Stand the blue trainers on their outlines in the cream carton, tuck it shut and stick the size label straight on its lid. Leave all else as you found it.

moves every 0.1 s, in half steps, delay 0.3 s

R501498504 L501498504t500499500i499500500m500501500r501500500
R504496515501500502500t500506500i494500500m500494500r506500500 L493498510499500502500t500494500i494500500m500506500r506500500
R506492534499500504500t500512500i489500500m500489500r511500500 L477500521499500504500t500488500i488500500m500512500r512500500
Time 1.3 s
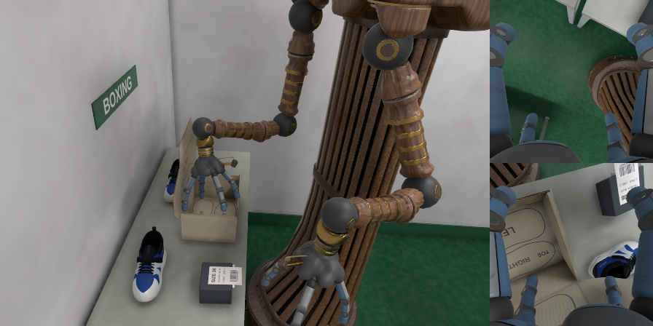C531 R481705514515592464412496453196t500390679i609500679m500609679r391500679e554658598 L552694399485599494409488539195t500610679i610500679m500390679r390500679e645646464

R511486557500500508500t500511500i489500500m500489500r511500500 L458504535498500509500t500489500i488500500m500512500r512500500
R515482581501498510500t500509500i489500500m500489500r511500500 L439506549498498513500t500491500i489500500m500511500r511500500e490508515
R518478597501498512500t500506500i489500500m500489500r511500500 L428508559498498515500t500494500i489500500m500511500r511500500e487508514
R518476603502500514500t500505500i489500500m500489500r511500500 L420510561498498515500t500495500i489500500m500511500r511500500e482510516
R516476604504500513500t500505500i489500500m500489500r511500500 L415510560498498515500t500495500i489500500m500511500r511500500e475512516
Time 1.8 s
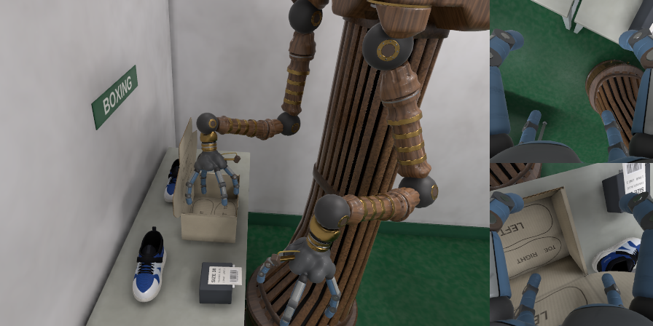C531 R482703523511593465412493453177t500402679i598500679m500598679r402500679e559658602 L545695404480598493409484539175t500598679i597500679m500403679r403500679e643647466

R514476604504498513500t500507500i489500500m500489500r511500500 L415510558498498515500t500493500i489500500m500511500r511500500e472514512
R511476603504498513500t500508500i489500500m500489500r511500500 L414512554500496515500t500492500i489500500m500511500r511500500e466516512
R511474603504498513500t500508500i489500500m500489500r511500500 L413512552501496512500t500491500i488500500m500511500r512500500e456518513
R509474604504500513500t500508500i489500500m500489500r511500500 L413512551503494510500t500491500i488500500m500512500r512500500e446518514
R508474606504500513500t500509500i489500500m500489500r511500500 L410512547505494509500t500491500i488500500m500512500r512500500e437520514
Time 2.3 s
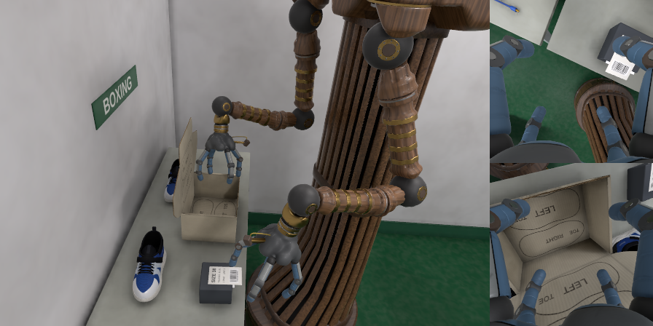C531 R486696551499594467414482451150t500412679i582500679m500582679r418500679e576657615 L522698420467594491411473537149t500588679i581500679m500419679r419500679e638650470

R504472605503500516500t500509500i488500500m500488500r512500500 L408514543506494507500t500491500i488500500m500512500r512500500e426520517
R501470604503500516500t500509500i488500500m500488500r512500500 L407512538507492504500t500491500i488500500m500512500r512500500
R499470602504498515500t500509500i488500500m500488500r512500500 L404512534509492504500t500490500i488500500m500512500r512500500
R496470601504500515500t500511500i487500500m500487500r513500500 L403512531511492501500t500488500i488500500m500512500r512500500
R494470600504500513500t500512500i487500500m500487500r513500500 L403512526512490497500t500488500i487500500m500513500r513500500
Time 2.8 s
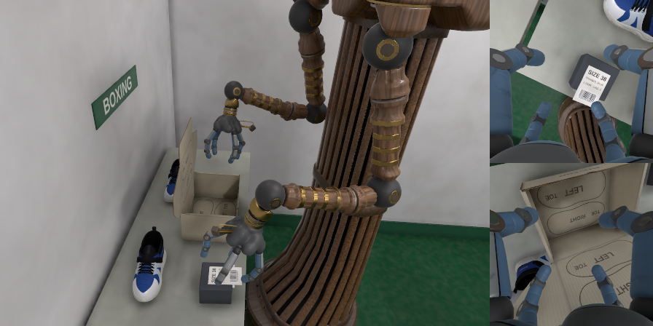C531 R487689580486594469418472450120t500425679i565500679m500565679r435500679e592652624 L496702432461592493411465530118t500574679i564500679m500436679r436500679e621655474

R491470596504500513500t500512500i487500500m500487500r513500500 L405510526514490492500t500488500i487500500m500513500r513500500
R488470593504500515500t500513500i488500500m500488500r512500500 L407510523516490489500t500487500i489500500m500512500r511500500
R483468590504500515500t500513499i494500499m500494499r506500499 L409510523517488487500t500487500i494500500m500506500r506500500
R480468587504500513500t500513499i495500499m500495499r505500499 L414512525518488484500t500487500i496500500m500504500r504500500
R475468586506500513500t500503499i496500499m500496499r504500499 L417512530519490480500t500497499i495500499m500505499r505500499
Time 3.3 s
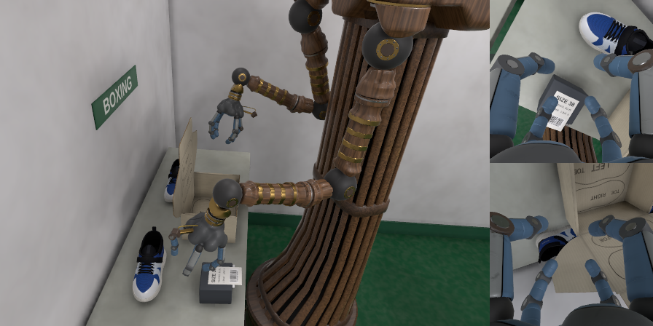C531 R484680607474592472423462448085t500442679i547500679m500547679r453500679e601648627 L469706440465594502408465518082t500556679i545500679m500454679r455500679e589658485

R467466587506502515500t500501500i500500501m500500501r501500500 L421512538520490475500t500498500i499500500m500501500r501500500
R460464585506502515500t500504500i499500500m500499500r501500500 L431512549517490474500t500498499i498500499m500502499r502500499
R451462581506500515500t500504500 L445516562517490472500t500488497i487500495m500513495r513500495
R440462574508500512500t500504500e403528482 L462520578514492471500t500497500i501500500m500499500r499500500
R435466563507502510500t500503499i493500498m500493498r506500498 L476520582511494472500t500498499i497500499m500503499r503500499
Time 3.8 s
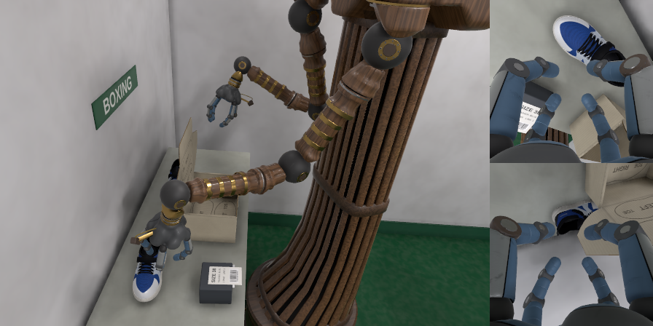C531 R476671632461589476429455447067t500453678i540500679m500540679r460500678e597650625 L446710450483597517402482503064t500545679i539500679m500461679r461500679e551647491

R438476539506502507500t500513495i480500492m500480492r520500492 L491516567506496479500t500503502i507500503m500493503r493500503
R446484522507502502500t500502501i501500501m500501501r499500501 L499510552504498486500t500501501
R450484515507502502500i507500502m500507502 L505510546505498488500i504500501m500496501r496500501
R449490504506502500500m500512504 L505508540505500490500
R441500492507502496500i505500501 L505506532504500493500i501500500
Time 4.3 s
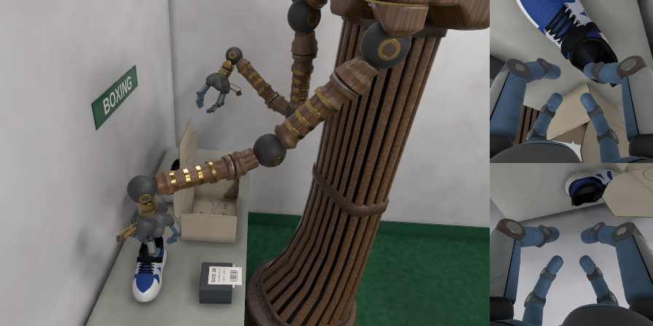C531 R459663649454586480433451444045t500465676i529500675m500529675r471500675e571657619 L439716470506596527400507496056t500540678i537500678m500464678r463500678e530634493

R433504486508502491500e390488438 L504506528502500493500
R428514475507500488500 L504504520
R424530460508500483500
R427546444508500479500 L504498501
R438558437508500477500
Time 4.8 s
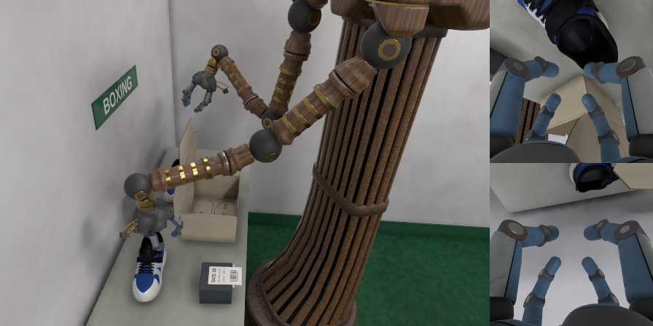C531 R443663649457589484431456442060t500460679i539500678m500540678r461500679e543657604 L440718480514595529401515496059t500540679i539500679m500461679r461500679e526631495

R450566435505500476500
R461572436505500474500e457482460
R469578438505500474500e459480460
R476582438503500474500e463482467
R481584443503500474500e464482475
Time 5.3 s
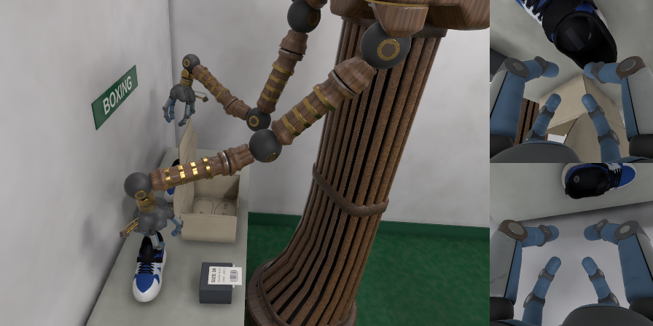C531 R426679635477597488424474440060t500460679i539500678m500540679r460500679e526652594 L440718480514595529401515496059t500540679i539500679m500461679r461500679e527631495

R486586446503500474500e461480480
R489586449502500477500e460478483
R492584452502500477500
R497570461501500481500
R500550471500500487500
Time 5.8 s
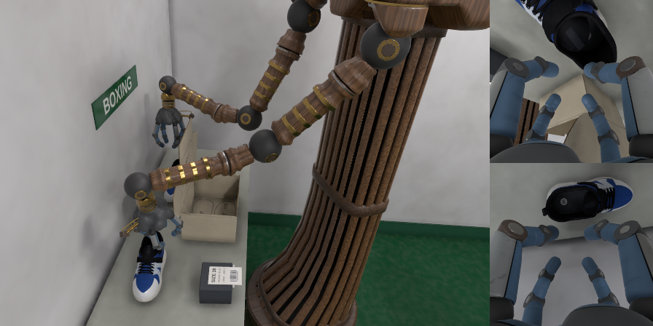C531 R420704619502599490420496440060t500460679i539500678m500540679r460500679e515647586 L440718480513595529401515496059t500540679i539500679m500461679r461500679e527631495

R502528485500500494500
R502508493
hold
hold
R504498499
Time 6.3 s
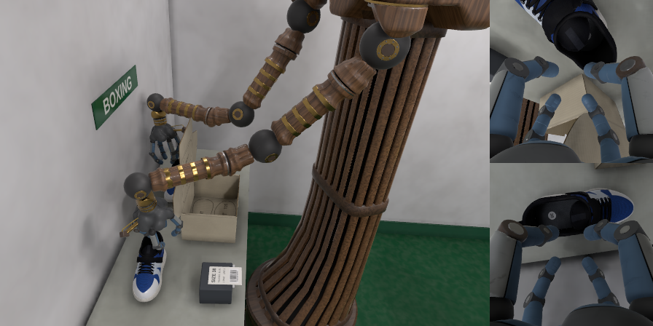C531 R419719611517598490421507440060t500460679i539500678m500540679r460500679e507643584 L439718480514595529401515496059t500540679i539500679m500461679r461500679e527631495

hold
hold
L506496498
R506496498
hold
hold
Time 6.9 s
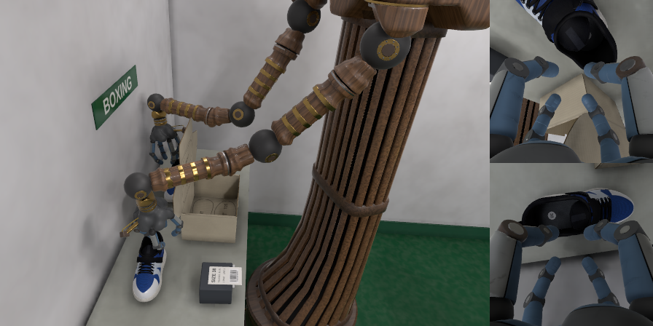C531 R419719611516598490421507440060t500460679i539500678m500540679r460500679e507643584 L440718480514595530401515496059t500540679i539500679m500461679r461500679e527631495

hold
R502500499499494502500t500504499i498500500m500498500r503500499 L505518496502500506500t500497500i497500500m500502500r502500500
R502500499497486505500t500506499i496500500m500496500r506500499 L507536496503500512500t500495500i495500500m500504500r504500500
R503500503495478506500t500505500r505500500 L510544497503500512500t500495500i495500500m500504500r504500500
R502500506492472509500i496500500m500496500r504500500 L506542498503500512500t500495500i495500500m500504500r504500500
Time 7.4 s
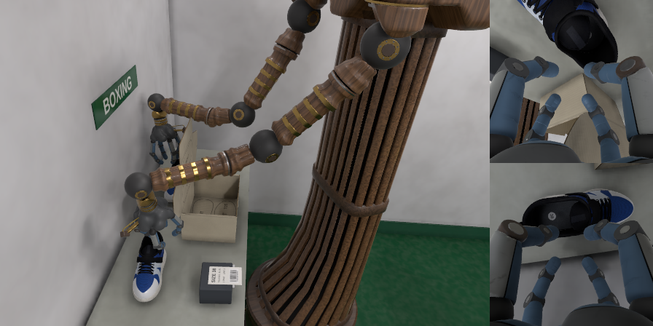C531 R420718611516598490421507440060t500460679i539500678m500540679r460500679e508643584 L440718480514595530401515496059t500540679i539500679m500461679r461500679e527632495

R502504506491468511500t500502499i496500499m500496499r503500499 L506540500503500512500t500495500i495500500m500505500r504500500
R502504506491468511500t500509496i487500495m500487495r512500495 L506536498501500510500t500495500i495500500r504500500
R502504506491468511500t500502500i499500500m500499500r502500500 L504532499501500510500t500495500i495500500m500505500r505500500
R502502506491468511500t500498501r498500501 L504532499502500508500t500495500i495500500m500505500r505500500
R502504506493466510500m500505503r494500503 L504532499502500508500t500495500i495500500m500505500r505500500
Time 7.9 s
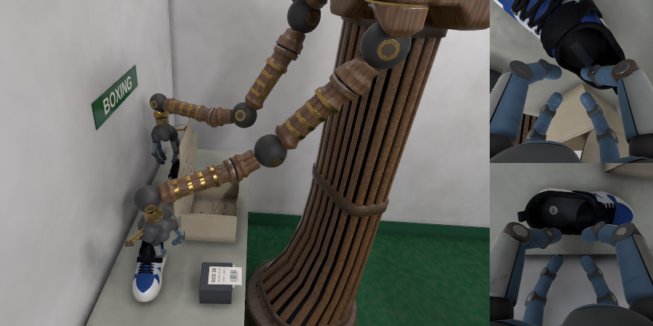C531 R419720612512598487436498424049t500466679i535500678m500535678r466500679e510645587 L441729480505594532400506497047t500533679i533500679m500466679r466500679e532635494

R501504504493466510500t500497501 L502528499502500508500t500495500i495501500m500505500r505500500
R501504504491468511500i501500501 L504520499t500495500i495502500m500505500r505500500
R500504506491468511500 Lt500494499i496503500m500505500r505500500
R500502506490468509500e490496507 Lt500493499i496504500m500505500r505500500
R502506506492468509500 Lt500493499i495504500m500505500r505500500
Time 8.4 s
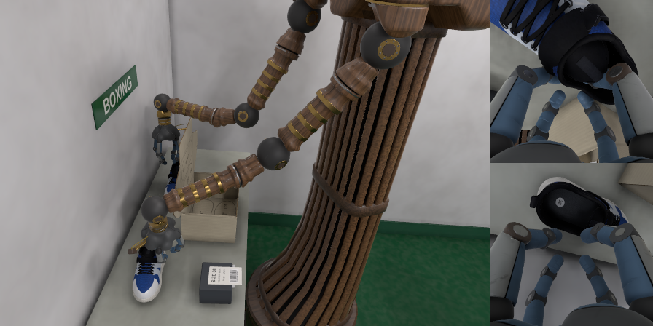C531 R419721614507598482464486408047t500467679i533500678m500534679r467500679e512646591 L440738480498594534400499497034t500527680i525497678m500473679r472500679e534637493

R501520502494476508500 L506502498t500493499i495505500m500505500r505500500
R502538501495486506500 Lt500492499i494505500m500505500r505500500
R502542499 Lt500492499i492506499m500506500r505500500
R502538499501498502500 Lt500497499i491507499m500506500r506500500
R502534499 Lt500498498i490508498m500506500r506500500
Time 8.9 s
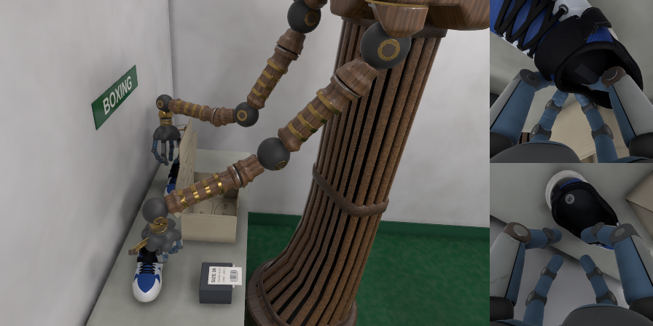C531 R418724616505597476493477403048t500466679i534500679m500534679r467500679e512647594 L440739480498594533400499498023t500522680i523494680m500480679r479500679e534637493

R504534499 Li488508497m500506499r507500499
R504530499 Li488507497m500506499r507500499
R504526499 Li488507497m500506499r507500499
R504514499 Li488507497m500506499r507500499
R504504499 Li487507497m499505499
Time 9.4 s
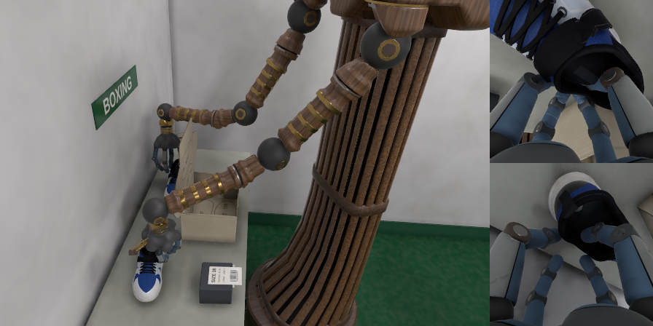C531 R418736616505597475496476403048t500466679i534500679m500534679r467500679e510646596 L440739480498594533400498498015t500522681i521493682m500487679r486500680e534637493

Rm502502501 Lt500486493i477507487m499516490r517499489
Lt500476486i463506474m499531477r531499476
Rm503502501 Lt500468479i454506461m499540465r541499464
Li456506464m499538467r539497467
Rm504503501 Lm499536469r537496468
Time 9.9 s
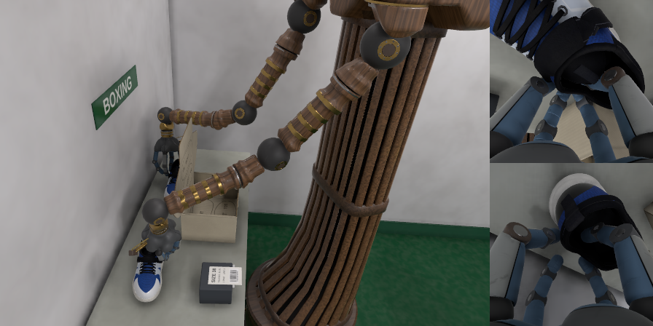C531 R418739616504597475496476403047t500466679i534500679m498533678r467500679e510646596 L440739480498594534400498498011t500522680i516494683m501491680r490501680e534637493

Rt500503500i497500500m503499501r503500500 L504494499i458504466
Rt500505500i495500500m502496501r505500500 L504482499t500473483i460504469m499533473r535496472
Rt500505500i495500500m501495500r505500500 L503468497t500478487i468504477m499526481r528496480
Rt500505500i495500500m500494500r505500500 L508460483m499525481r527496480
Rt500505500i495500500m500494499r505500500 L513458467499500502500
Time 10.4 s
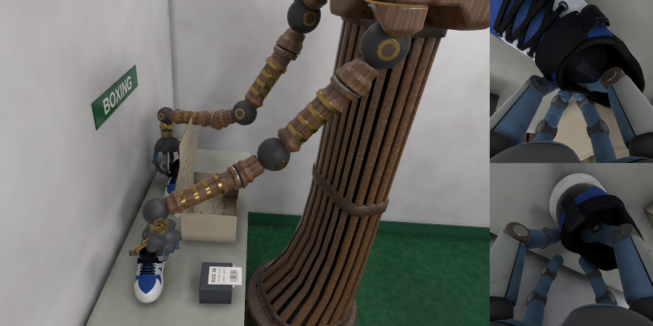C531 R418739616504597475496476403047t500467679i533500679m499533679r467500679e510646596 L441739480498594534400499497005t500520679i513496680m501495677r493504678e534637493

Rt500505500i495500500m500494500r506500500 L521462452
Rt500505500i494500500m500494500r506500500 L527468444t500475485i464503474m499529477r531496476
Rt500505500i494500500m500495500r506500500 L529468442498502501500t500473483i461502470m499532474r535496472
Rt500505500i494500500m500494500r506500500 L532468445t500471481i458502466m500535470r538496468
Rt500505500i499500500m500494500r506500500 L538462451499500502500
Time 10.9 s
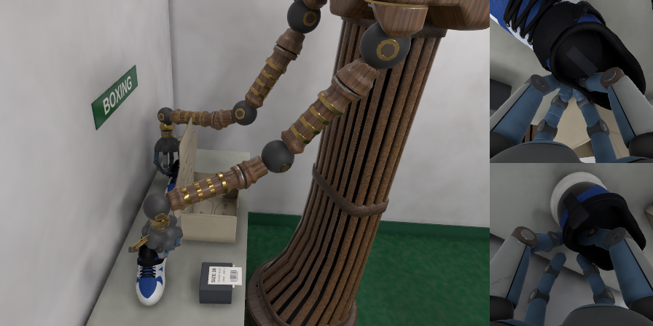C531 R418740616505597476496476403031t500475679i526500679m500525679r475500679e510646596 L443730474497594533400497497005t500519679i513498680m501494677r493504678e538640493

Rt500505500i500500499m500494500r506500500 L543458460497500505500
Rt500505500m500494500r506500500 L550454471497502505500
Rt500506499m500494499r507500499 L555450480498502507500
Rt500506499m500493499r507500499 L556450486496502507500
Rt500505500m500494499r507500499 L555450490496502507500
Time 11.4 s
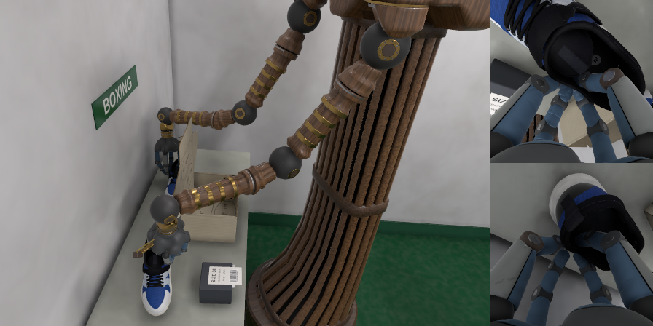C531 R418740616505597476496476403015t500483679i522500680m500517680r483500680e510646596 L452721460495595532400495498004t500518679i513498680m501495677r493504678e545644491

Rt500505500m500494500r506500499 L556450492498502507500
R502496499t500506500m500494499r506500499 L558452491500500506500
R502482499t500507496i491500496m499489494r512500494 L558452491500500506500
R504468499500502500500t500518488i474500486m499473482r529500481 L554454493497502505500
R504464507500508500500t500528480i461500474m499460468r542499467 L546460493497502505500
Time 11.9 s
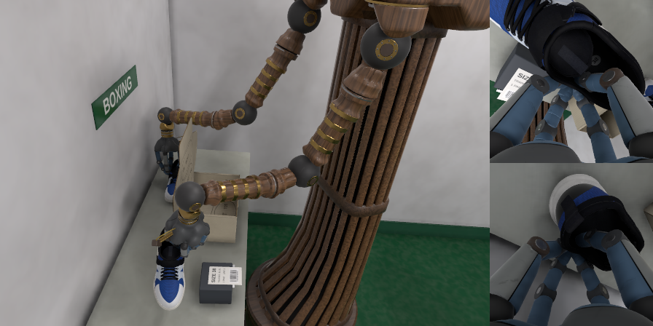C531 R418740616505597476496476403003t500489680i522500679m501512680r489500681e510646596 L466707456489595528401488500004t500518679i513498680m501495677r493504678e562652491

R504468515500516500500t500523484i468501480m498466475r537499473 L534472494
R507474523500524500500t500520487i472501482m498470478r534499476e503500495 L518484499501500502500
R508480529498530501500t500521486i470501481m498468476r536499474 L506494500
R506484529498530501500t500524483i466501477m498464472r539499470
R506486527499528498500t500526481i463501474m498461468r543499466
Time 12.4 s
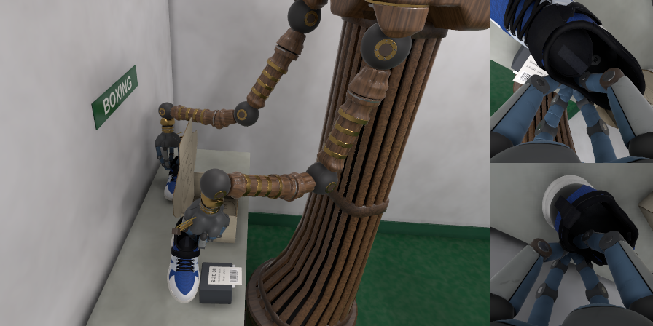C531 R419733618503597476490476403000t500493678i518499678m502508679r490501680e512647596 L479696453484595527401483501004t500518679i512498680m501495677r493504678e575656489

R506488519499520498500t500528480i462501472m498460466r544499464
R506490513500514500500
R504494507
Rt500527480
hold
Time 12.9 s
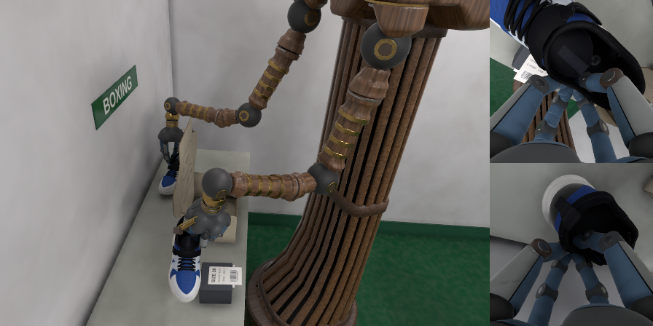C531 R420729625497597475466476409000t500493678i518499678m502508679r490501680e515648596 L479695454484595527401483501004t500518679i512498680m501495677r493504678e576656489

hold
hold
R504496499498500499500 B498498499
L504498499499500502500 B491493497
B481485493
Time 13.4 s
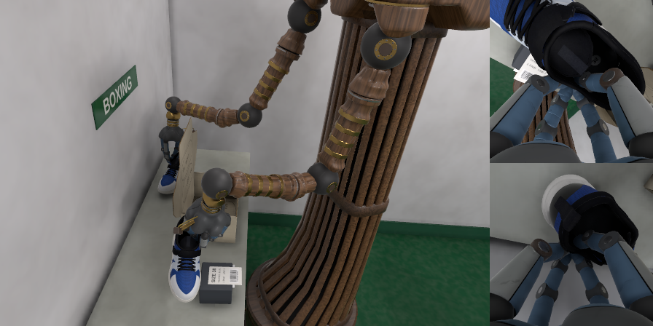C531 R420729626496597476463476410000t500493678i518499678m502508679r490502680e516648596 L479696454484595527401483501004t500518679i512498680m501495677r493504678e576656489

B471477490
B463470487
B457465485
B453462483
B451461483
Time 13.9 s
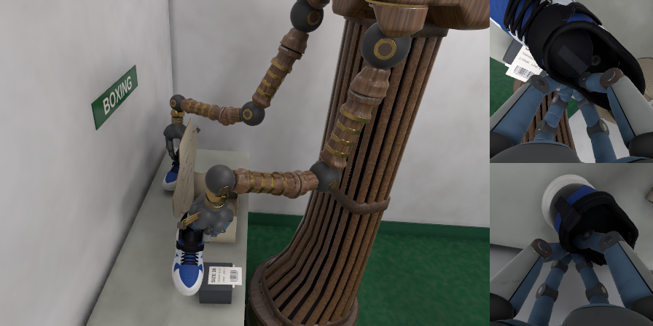C531 R426729636496597476461476411000t500493678i518499678m502508679r490502680e522648605 L482696462484595528401483503004t500518679i512498680m501495677r493504678e581656497

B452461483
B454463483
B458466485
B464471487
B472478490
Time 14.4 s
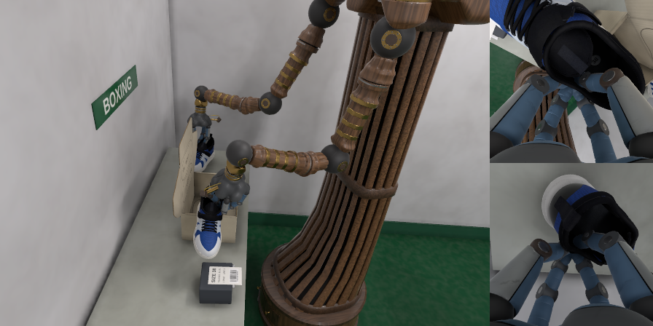C531 R450729675494597475456475414000t500493678i518499678m502508679r490502680e543648637 L495695499486595528402483509004t500518679i512498680m501495677r493504678e595656525

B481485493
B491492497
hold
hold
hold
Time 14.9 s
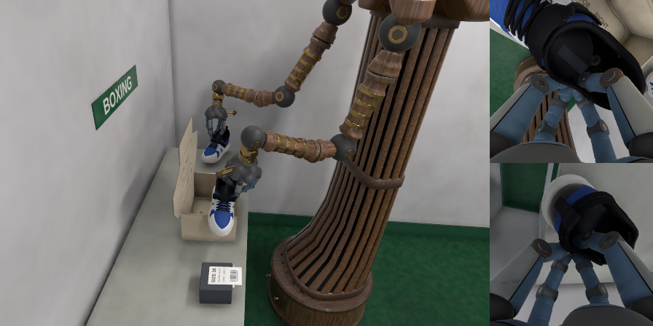C531 R469729701493597475452475416000t500493678i518499678m502508679r490502680e559648659 L506695523487595528402483513004t500518679i512498680m501495677r493504678e606656545

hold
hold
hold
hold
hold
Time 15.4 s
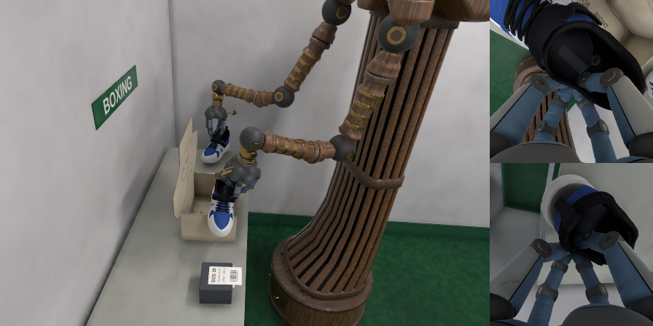C531 R468729701493597476452476416000t500493678i518499678m502508679r490502680e559648660 L505696522487595529402483513004t500518679i512498680m501495677r493504678e606656545

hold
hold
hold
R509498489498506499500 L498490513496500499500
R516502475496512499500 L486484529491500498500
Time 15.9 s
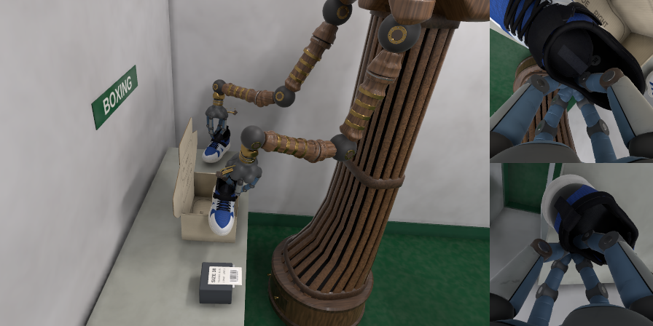C531 R469729702493597476452475416000t500493678i518499678m502508679r490502680e559648660 L506696523487595528402483513004t500518679i512498680m501495677r493504678e606656546

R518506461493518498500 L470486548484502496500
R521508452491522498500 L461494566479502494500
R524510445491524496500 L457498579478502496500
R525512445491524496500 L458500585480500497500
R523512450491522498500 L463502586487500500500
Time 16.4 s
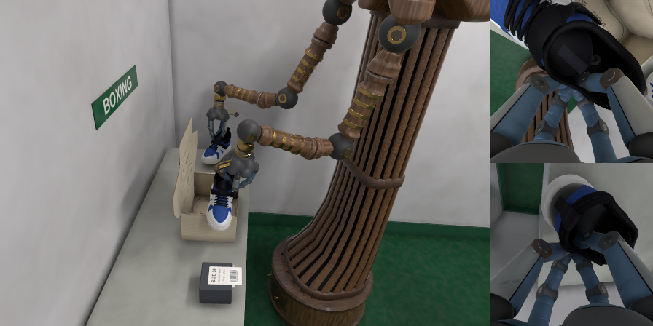C531 R471730696492596474445474421000t500493678i518499678m502508679r490502680e564650658 L502694529489597523402486515004t500518679i512498680m501495677r493504678e604655548

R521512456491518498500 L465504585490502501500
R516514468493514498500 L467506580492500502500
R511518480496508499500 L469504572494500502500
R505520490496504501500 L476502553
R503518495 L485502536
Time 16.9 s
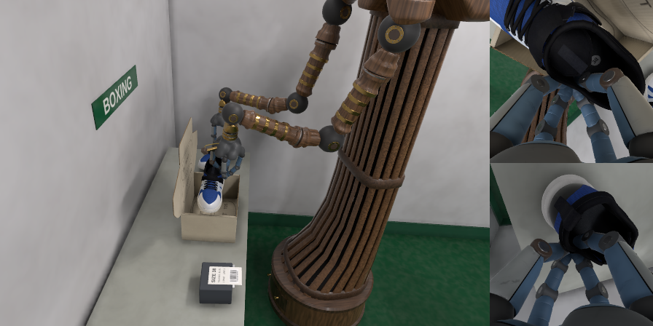C531 R476734683488595470429470436000t500493678i518499678m502508679r490502680e577654656 L491695551493599508402492517004t500518679i512498680m501495677r493504678e596652558

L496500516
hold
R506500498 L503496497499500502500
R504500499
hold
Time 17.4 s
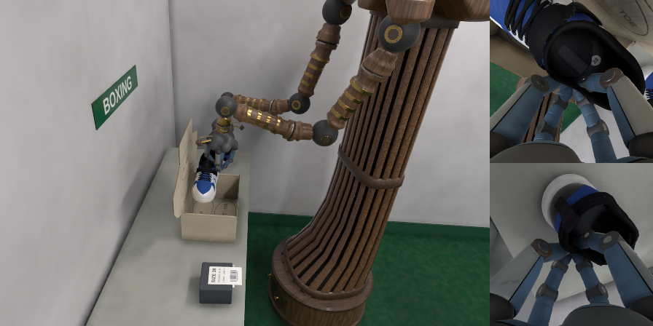C531 R477739680487594468426469440000t500493678i518499678m502508679r490502680e579655657 L485697565493600505402492518004t500518679i512498680m501495677r493504678e592650563

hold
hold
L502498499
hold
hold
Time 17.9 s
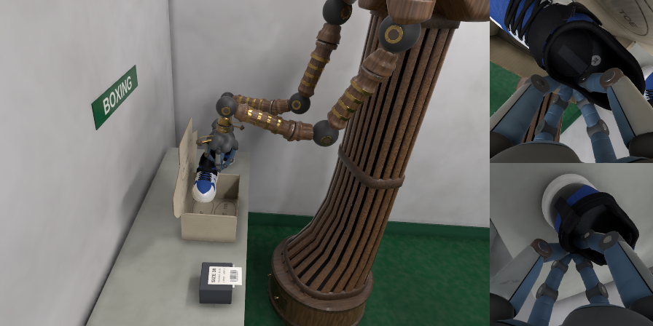C531 R477739680487594468427469440000t500493678i518499678m502508679r490502680e579655657 L485697565493600505402492518004t500518679i512498680m501495677r493504678e592650563

hold
R505500503502500499500t500522483i467501476m498465471r538498469 L499516498
R506498505t500501494i487501489m498490488r510498489 L495536497
R506496505t500476500i512501499m498524501r480498499 L491552496
R505492503t500470502i521501502m498529502r471499500 L487562498
R504476501t500471504i523502503m498528503r473500501 L491564496
R504460499t500479502m500519502r482500501 L494560495
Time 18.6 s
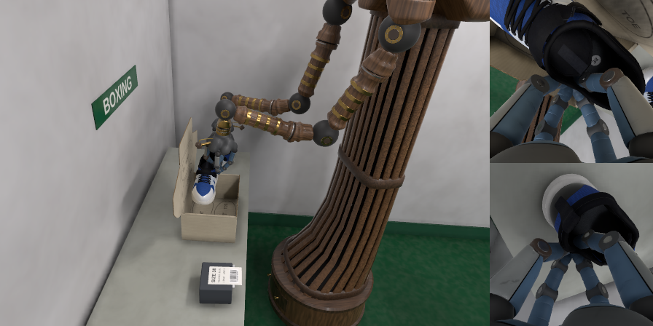C531 R477739680487594469426470439000t500492677i518499677m502507678r490501680e579655657 L484701565493600504402492518004t500518679i512498680m501495677r493504678e592650563

R500446500t500492500i506500500m500509500 L495558497
R498436499t500499500i500501500 L498558499
R495422497500494500500t500503500i498500500e477494486 L498552499
R494416495500486500500 L497546497
R502442491502476499500 L499542496
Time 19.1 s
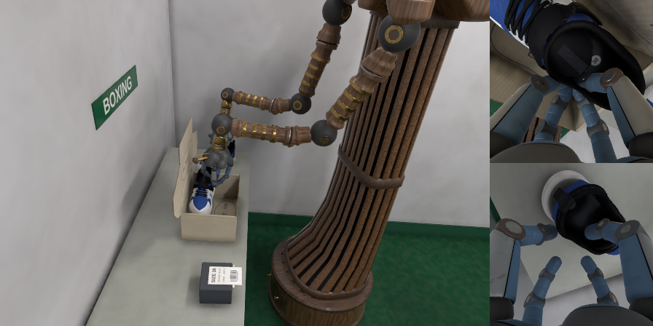C531 R477731681487594469426470439061t500457679i542500679m500538679r461500679e581655657 L481719564493600505402493518004t500519679i512498680m501495677r493504678e590649563

R511476486504466499500 L501538496
R516492483504462501500 L501532496
R516496483502462501500 L501526498
R516496485502462501500 L503522497
R516496483504462501500 L503516497
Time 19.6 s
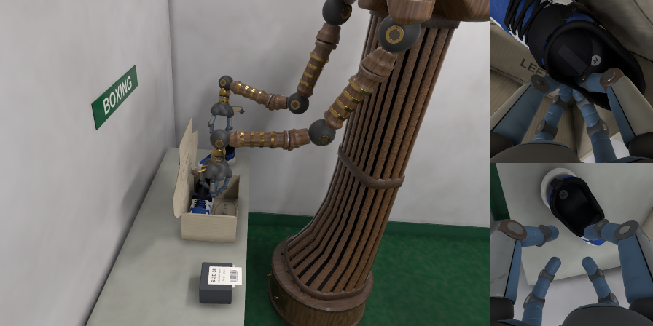C531 R477716680492595469438471427060t500460679i540500679m500540679r460500679e577654655 L479733564493600505402492518004t500519679i512498680m501495677r493504678e588649562

R516496483506462500500
R516496483504464499500
R514496483504464501500
R516498483504462501500
R516500483504462501500
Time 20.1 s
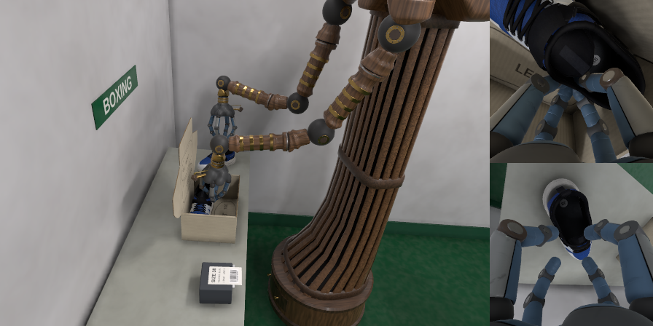C531 R481715676502596472468474409060t500460679i540500679m500540679r460500679e577654656 L479738564493600504402492518004t500518679i512498680m501495677r493504678e587648562

R516500483504464501500
R516500483504464501500
R516500483504462501500
R516502483504462501500
R516504483504464501500
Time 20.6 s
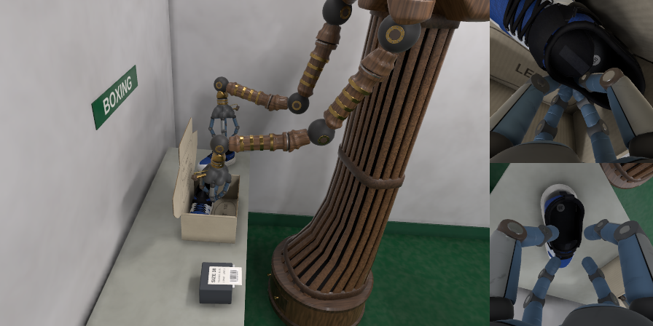C531 R485716671510597478502478403060t500460679i540500679m500540679r460500679e577654656 L479738564492600504402492518004t500518679i512498680m501495677r493504678e588648562

R516502483504464501500
R518502482504462501500
R518504482504462501500
R517504480504464501500
R516502483504466501500
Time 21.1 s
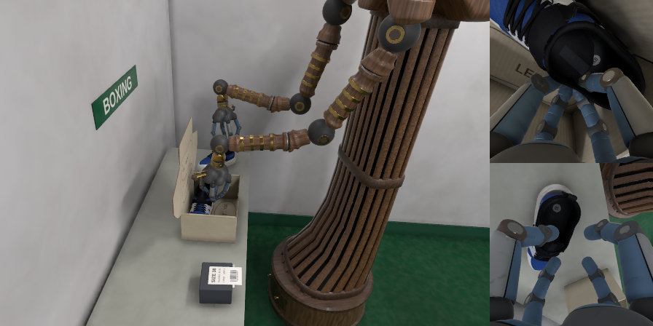C531 R489717667516598487537482409060t500460679i540500679m500540679r460500679e580655656 L479738564492600504402492518004t500518679i512498680m501495677r493504678e588648562

R514502485504468499500
R513502486502474499500
R510500491502482501500
hold
R501498498500498500500
